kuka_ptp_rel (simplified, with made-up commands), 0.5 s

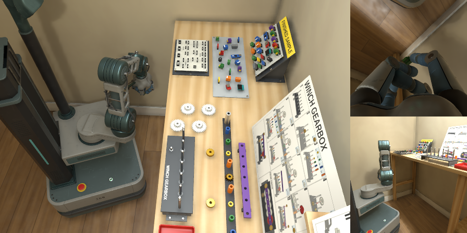R joints 29 -84 -1 134 -5 38 -10, 360 187 476, 4 17 -98, 35 92 17, 0, tips 0 13 140, 17 0 159, 0 -21 98, -17 0 159. Torso joints 128. Base. Camera 214 -911 1725, 17 57 -81, 96 -29 -1

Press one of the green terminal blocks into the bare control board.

PTP_REL {A1 0.69, A2 -0.75, A3 1.00, A4 -0.18, A5 0.06, A6 -0.82, A7 -0.04}
SET_torso({t1 33.2})
